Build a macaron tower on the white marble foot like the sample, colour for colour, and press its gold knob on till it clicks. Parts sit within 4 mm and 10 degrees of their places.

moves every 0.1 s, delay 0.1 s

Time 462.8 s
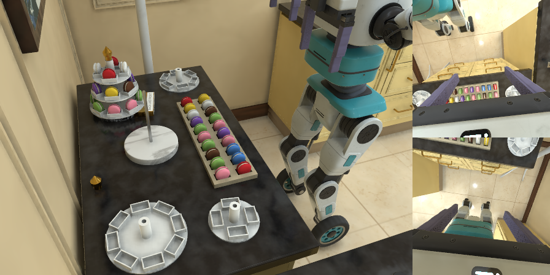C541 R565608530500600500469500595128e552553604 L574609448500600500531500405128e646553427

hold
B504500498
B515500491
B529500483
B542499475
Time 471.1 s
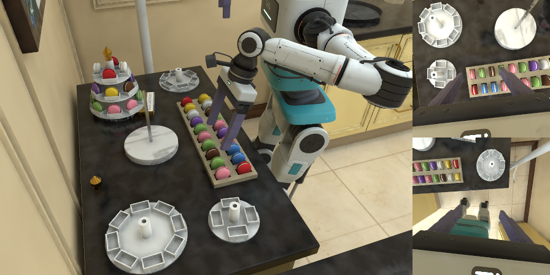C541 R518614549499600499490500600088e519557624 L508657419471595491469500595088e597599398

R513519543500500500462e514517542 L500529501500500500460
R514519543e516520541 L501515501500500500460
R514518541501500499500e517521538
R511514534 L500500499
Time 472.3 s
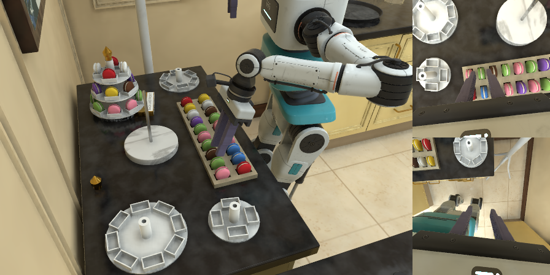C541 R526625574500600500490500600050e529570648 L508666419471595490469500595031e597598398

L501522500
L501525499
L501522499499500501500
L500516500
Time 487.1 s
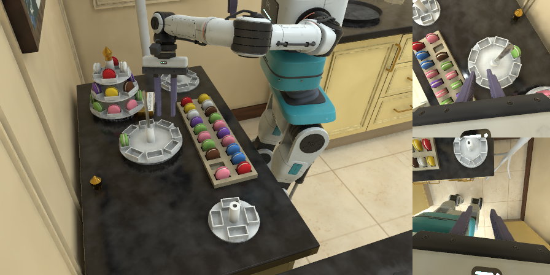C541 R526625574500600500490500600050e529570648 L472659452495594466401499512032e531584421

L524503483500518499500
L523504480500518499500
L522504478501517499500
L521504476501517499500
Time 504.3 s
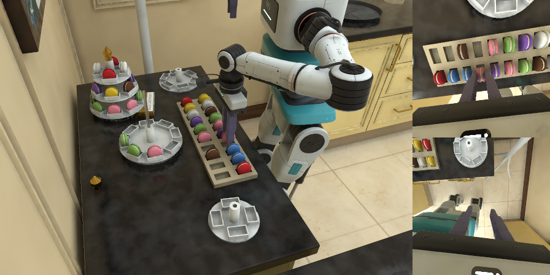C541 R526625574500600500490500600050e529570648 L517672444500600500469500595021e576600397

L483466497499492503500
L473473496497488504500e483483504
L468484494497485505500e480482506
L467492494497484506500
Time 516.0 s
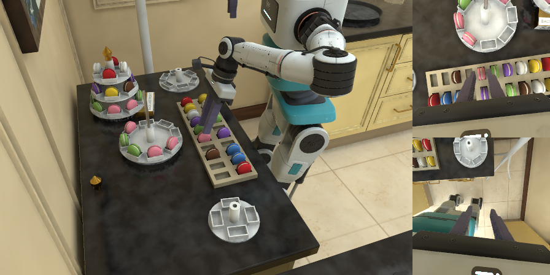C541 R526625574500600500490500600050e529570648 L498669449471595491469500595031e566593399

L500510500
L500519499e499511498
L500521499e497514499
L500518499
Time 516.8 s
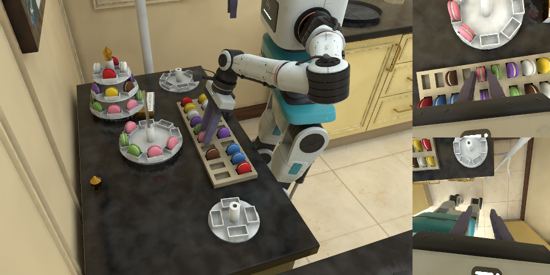C541 R526625574500600500490500600050e529569648 L498678449470595490469500595031e565597399

hold
hold
hold
hold
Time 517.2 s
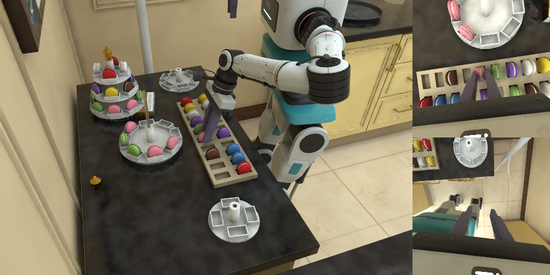C541 R526625574500600500490500600050e529569648 L499678449470595490469500595021e565597399

hold
L500500500500500500494
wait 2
L500491500
L499480500
L498469500
L495463502
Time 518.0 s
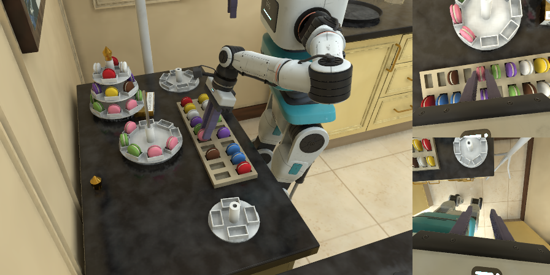C541 R526625574500600500490500600050e529569648 L498674449470595490469500595021e566597399

L482466506
L467475511e469479513
L458485514500501500500e462477519
L455492515e463482520
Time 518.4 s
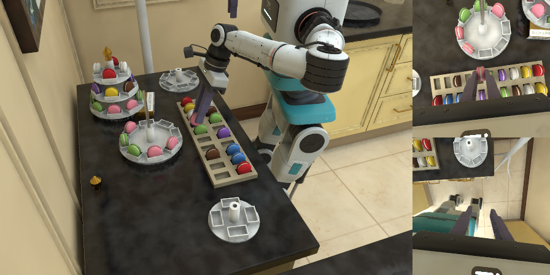C541 R526625574500600500490500600050e529570648 L488659453471595490469500595021e555588404

L454497515500501501500e462490522
L453499516500501501500
L453500516500502501500
L454502515
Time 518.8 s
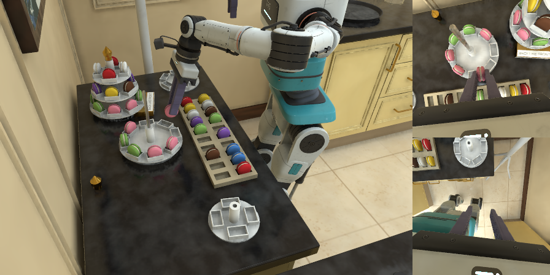C541 R526625574500600500490500600050e529569648 L468658459471595491471500596021e539584414

L459510513
L467518511
L480522506500501501500
L492520502
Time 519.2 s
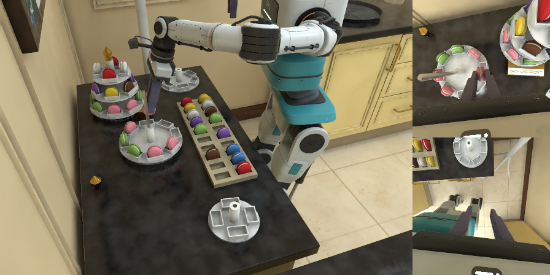C541 R526625574500600500490500600050e529569648 L452663465471595491472500596021e528587423

L499513499
hold
hold
hold
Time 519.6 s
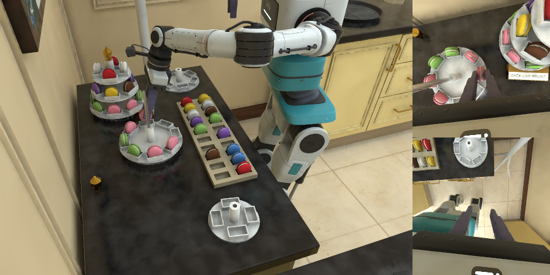C541 R526625574500600500490500600050e529570648 L451667465470595491473500596021e527589423

L500505499e499500501
L500511499e499501501
L500513500
L501512500500500500510
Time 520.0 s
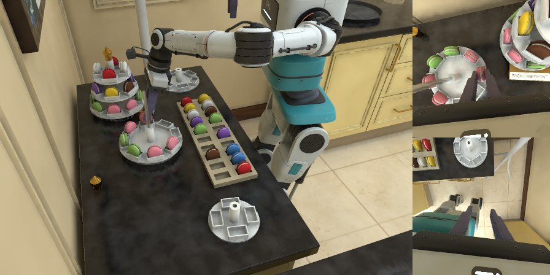C541 R526625574500600500490500600050e529570648 L451671465470595491472500596021e527590423

hold
L500502500
hold
hold
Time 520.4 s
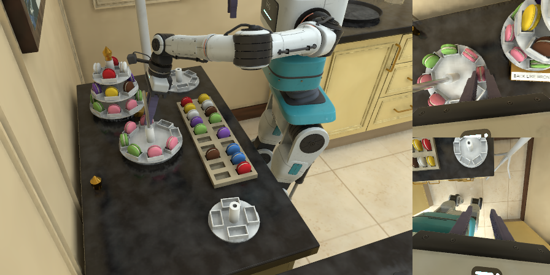C541 R526625574500600500490500600050e529570648 L451673465470595491472500596029e527590423

hold
hold
hold
L501489500
L504480500
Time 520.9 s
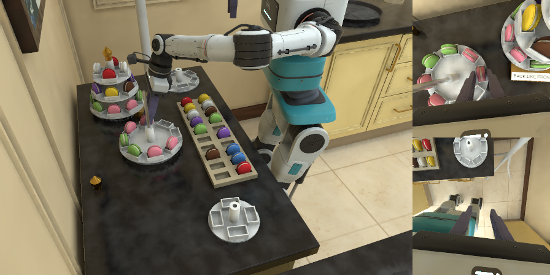C541 R526625574500600500490500600050e529570648 L451673465470595491472500596031e527590423

L517476498500499500500
L532480495
L542489494500499500500
L547499494e528498477
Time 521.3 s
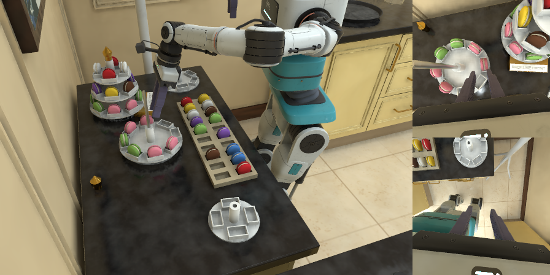C541 R526625574500600500490500600050e529570648 L463663463470595491471500596031e535586416

L550504494500499499500e529500478
L551505494500499499500e530503479
L551505494500499499500e530506481
L547506493500499499500e529507483
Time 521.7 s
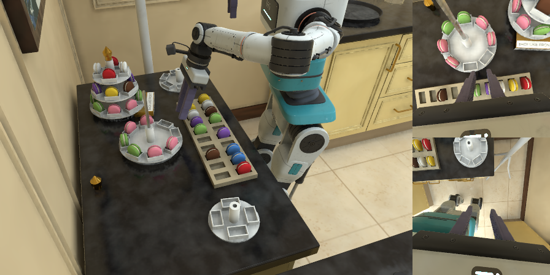C541 R526625574500600500490500600050e529570648 L485665461470595491470500596031e549587407

L534511495500499499500
L519515498
L508511500
L503504500
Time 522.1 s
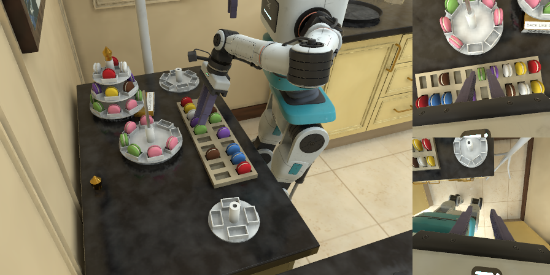C541 R526625574500600500490500600050e529569648 L495669459470595491470500595031e555591403

hold
hold
L499509499
L499518499
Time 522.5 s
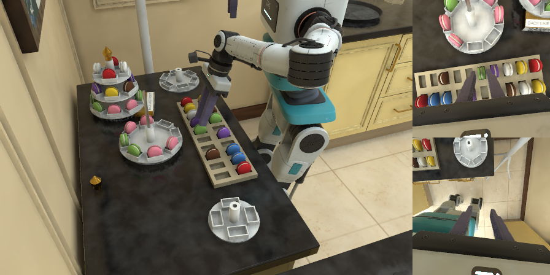C541 R526625574500600500490500600050e529569648 L495671459471595491469500595031e554591403

L500521500
L500518500500499500500
L500510500
L500503500
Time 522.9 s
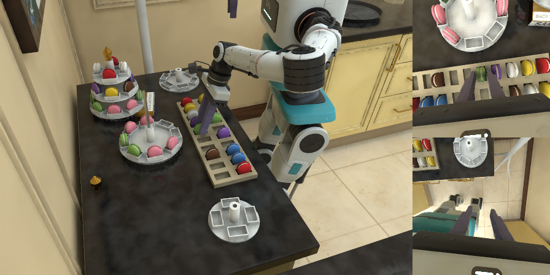C541 R526625574500600500490500600050e529569648 L495678459471595490469500595031e552594404

hold
L500500500500500500486
hold
hold
hold
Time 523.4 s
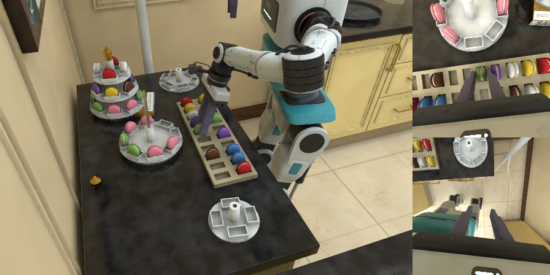C541 R526625574500600500490500600050e529569648 L495678459471595490469500595021e552594404

hold
hold
L500500500500500500494
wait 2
L500489500
L499477500500501500500
L494468501500505500500e507487499
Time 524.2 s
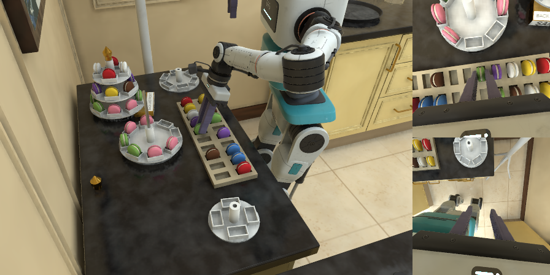C541 R526625574500600500490500600050e529569648 L495675459471595490469500595021e554593403

L488466502500510500500e505486501
L482474503500514500500
L479485503500517500500
L477492503500518500500
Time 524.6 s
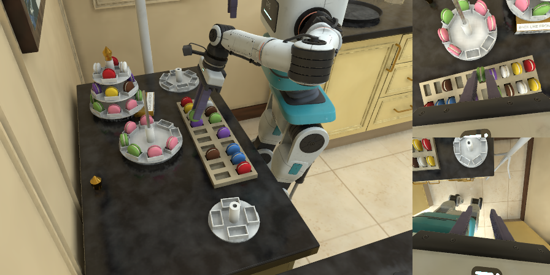C541 R526625574500600500490500600050e529569648 L490663460470595494482500598021e555589404

L477495504500518500500
L477496503500518501500
L477496503500519501500
L477496504500519500500
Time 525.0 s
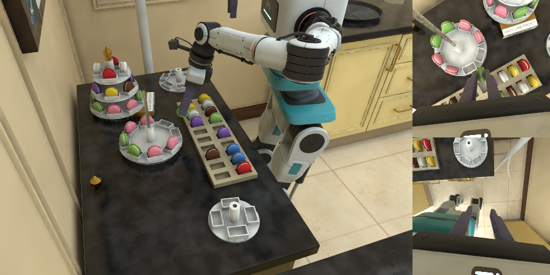C541 R526625574500600500490500600050e529569648 L480661461469595503509500600021e552588405

L478498503500518500500
L478504503500518501500
L479511503500517501500e487502507
L485517502500513501500
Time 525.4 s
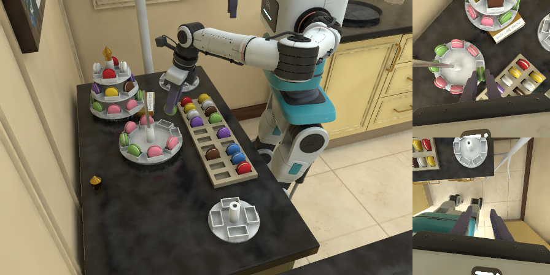C541 R526625574500600500490500600050e529569648 L469661463472595512540500592021e546589408

L492520501500507500500
L497513500
hold
hold
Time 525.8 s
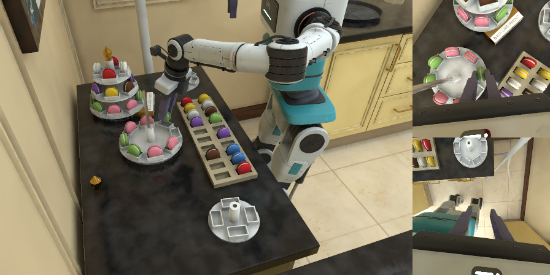C541 R526625574500600500490500600050e529569648 L466668463473595515548500587021e544591409

hold
L500505499
L500511499
L500513499
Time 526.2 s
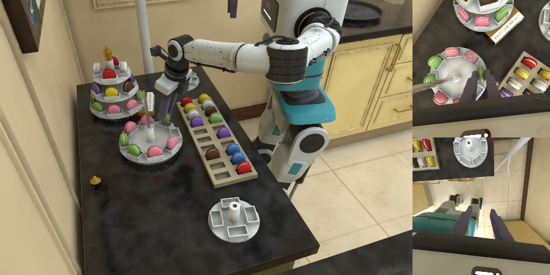C541 R526625574500600500490500600050e529569648 L466669463473595515548500588021e543592409

L500511500500500500510
L500507500
hold
hold
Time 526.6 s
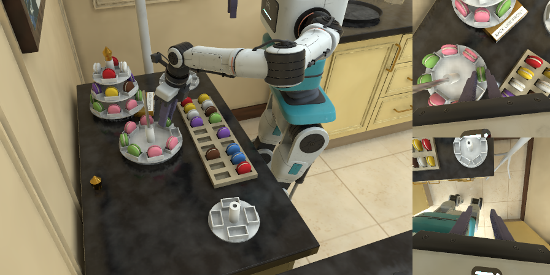C541 R526625574500600500490500600050e529569648 L466673463473595515548500588031e543593409

hold
hold
L501489500
L504479501500498500500
L514477503499492498500
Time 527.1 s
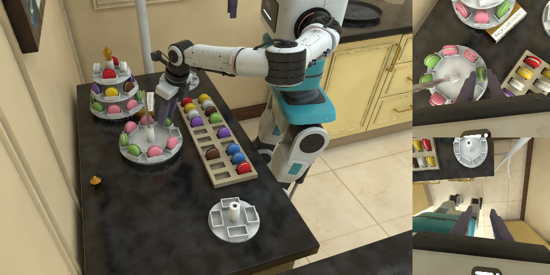C541 R526625574500600500490500600050e529569648 L467668463473595514547500588031e544592408

L523481506498487495500
L527489507497484494500e501486503
L529498507497484494500e499488504
L530502507498484493500
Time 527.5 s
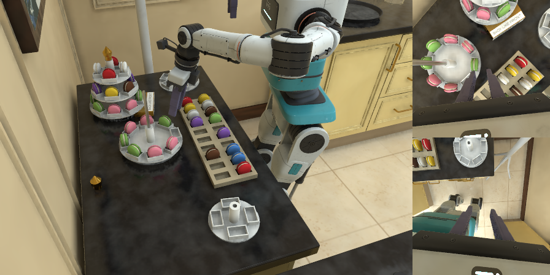C541 R526625574500600500490500600050e529570648 L476663466477597507529501596031e545588409

L530502507499483493500
L530503508499483493500
L530503509500483493500
L530503509500483493500
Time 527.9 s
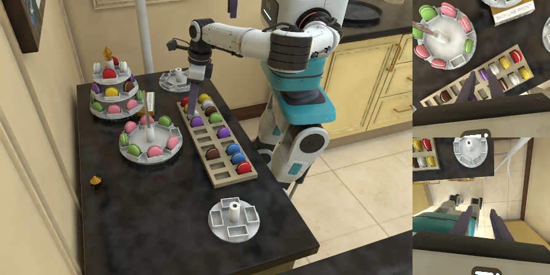C541 R526625574500600500490500600050e529570648 L491665470487599500501500600031e544585410

L530502508501483493500
L530502509501484493500e500495501
L529504508501485494500e500496502
L522510507501488495500
